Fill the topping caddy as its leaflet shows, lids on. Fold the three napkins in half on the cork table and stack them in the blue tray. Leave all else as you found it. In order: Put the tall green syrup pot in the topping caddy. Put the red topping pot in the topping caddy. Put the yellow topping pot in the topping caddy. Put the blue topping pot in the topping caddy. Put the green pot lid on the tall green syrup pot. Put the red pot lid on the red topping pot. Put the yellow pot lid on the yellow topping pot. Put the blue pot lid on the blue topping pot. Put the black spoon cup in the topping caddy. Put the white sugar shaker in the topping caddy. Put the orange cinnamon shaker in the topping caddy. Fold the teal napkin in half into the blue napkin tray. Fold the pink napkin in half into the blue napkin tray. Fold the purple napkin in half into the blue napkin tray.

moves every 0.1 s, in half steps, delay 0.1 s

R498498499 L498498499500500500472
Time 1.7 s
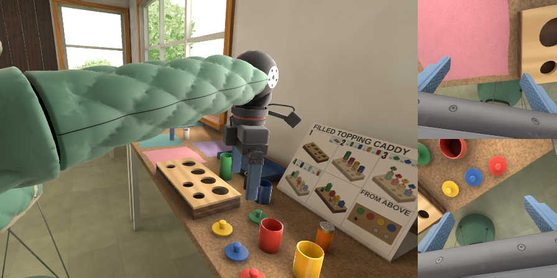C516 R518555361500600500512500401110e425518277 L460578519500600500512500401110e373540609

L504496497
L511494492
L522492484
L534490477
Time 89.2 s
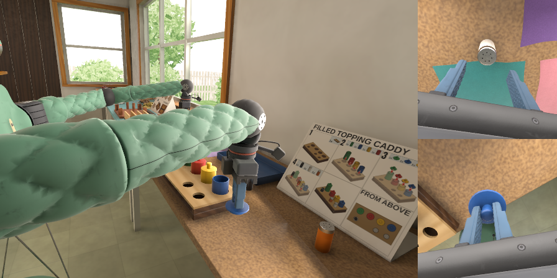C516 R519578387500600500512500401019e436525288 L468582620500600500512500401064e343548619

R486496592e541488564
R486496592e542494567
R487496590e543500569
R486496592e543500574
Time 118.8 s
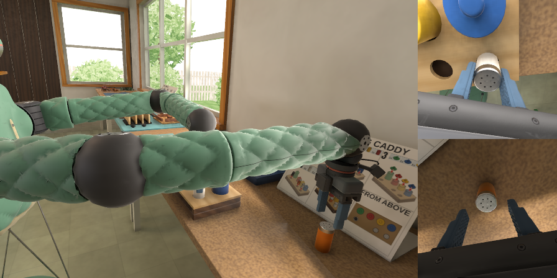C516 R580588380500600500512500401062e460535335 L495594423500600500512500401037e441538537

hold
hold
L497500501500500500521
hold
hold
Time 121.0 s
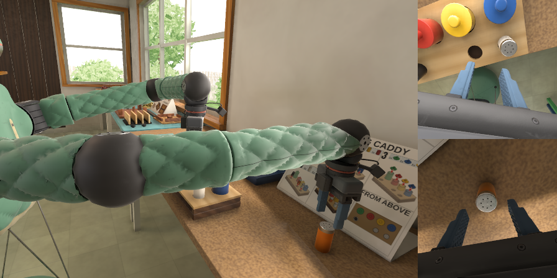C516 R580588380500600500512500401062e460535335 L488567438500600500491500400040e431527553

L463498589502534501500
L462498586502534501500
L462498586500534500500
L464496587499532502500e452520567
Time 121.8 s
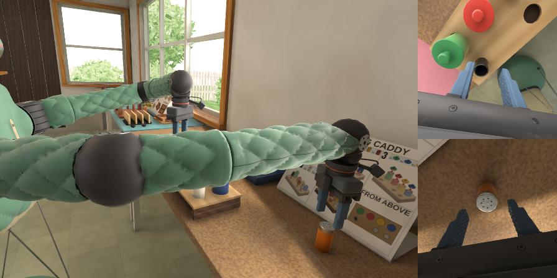C516 R580588380500600500512500401062e460535335 L472567477500600500443500418040e406533585

L464498587502534501500e438518558
L465498585502532501500
L463496585500532500500
L463498585500532500500
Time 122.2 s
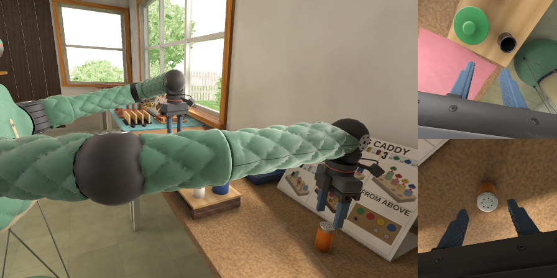C516 R580588381500600500512500401062e460535335 L464567496500600500424500436040e390537599

L462498586502534501500
L464496583502534501500e434516540
L463496585502532501500e431514539
L465496581500532500500e433518533
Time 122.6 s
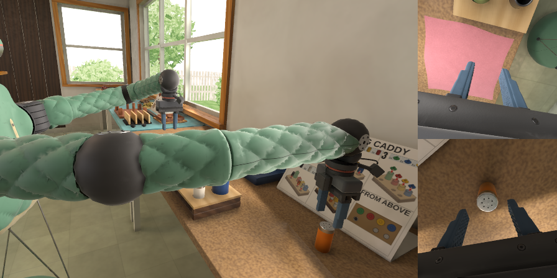C516 R580588381500600500512500401062e460535335 L456567516500600500409500458040e372541609

L467498577500530500500e435516530
L470496572502528501500
L474496559502524501500
L479498545500518500500
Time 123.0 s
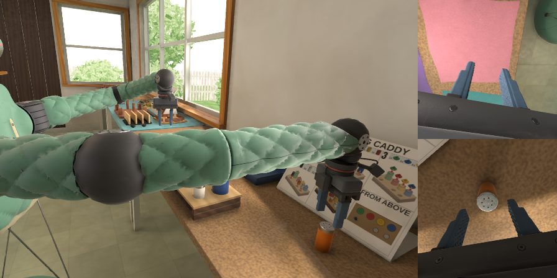C516 R580587381500600500512500401062e460535335 L449567533500600500402500479040e357544615

L484498530500512500500
L490496520502508501500
L494496508
L497496501
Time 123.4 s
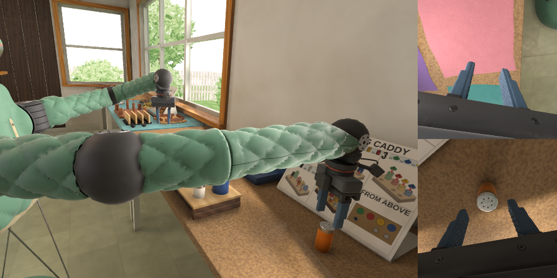C516 R580588381500600500512500401062e460535335 L446567540500600500401500488040e352545617

L498498499500500500500
hold
R496498498
R496504498
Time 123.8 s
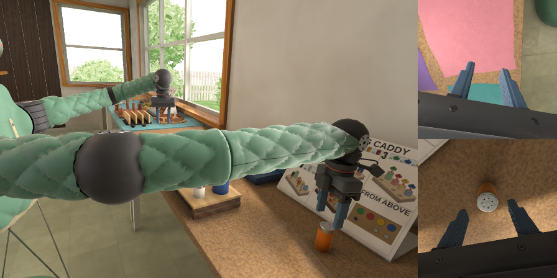C516 R580588381500600500512500401062e460535335 L446567540500600500401500488040e352545617

R496514498
R498526499
R498534499
R498536499
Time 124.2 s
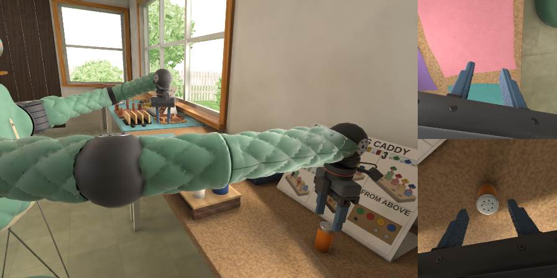C516 R580592381500600500512500401062e461538335 L446567540500600500401500488040e352545617

R497532496
R496524498
R496518498
hold
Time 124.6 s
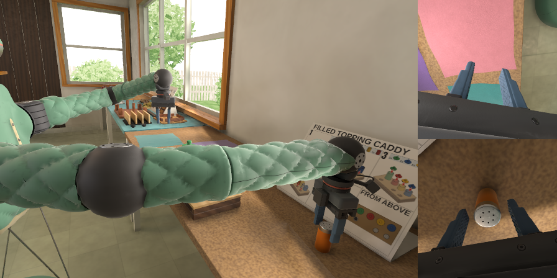C516 R580599381500600500512500401062e461541334 L446567540500600500401500488040e352545617

hold
R498496499500500500467
hold
R496498498
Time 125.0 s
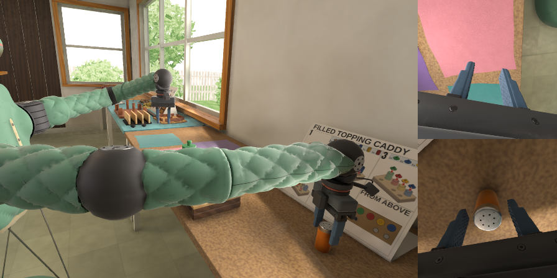C516 R580600381499600500512500401039e461541335 L446567540500600500401500488040e352545617

hold
hold
hold
R497488496
R497476496500500500490
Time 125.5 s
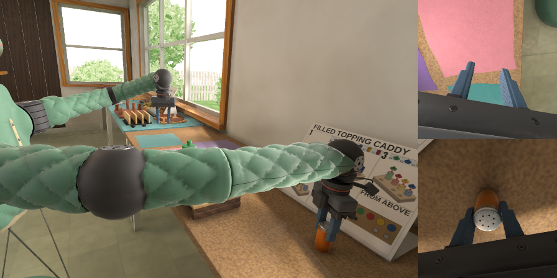C516 R580600381499600500512500401037e461541335 L446567540500600500401500488040e352545617

R496460498
R496446500
R492438503
R486436506
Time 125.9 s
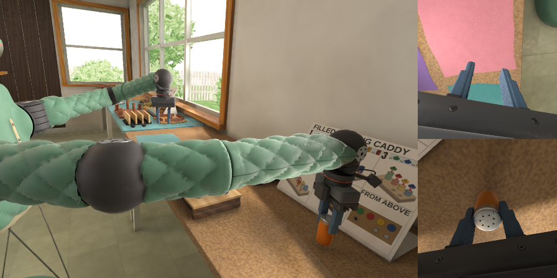C516 R580591381499600500512500401037e461536335 L446567540500600500401500488040e352545617

R469444516e496472507
R450452526e491474486
R436458537e488482476
R425462545
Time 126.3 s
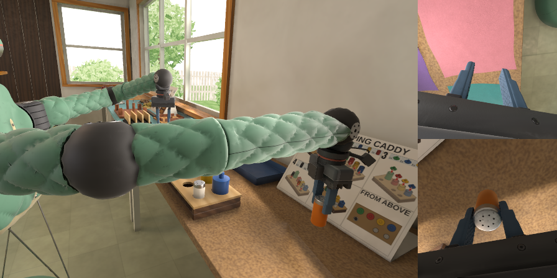C516 R572580386500600500512500401037e457528327 L446567540500600500401500488040e352545617

R418466550
R421466549 L498496499
R420468551
R421468549
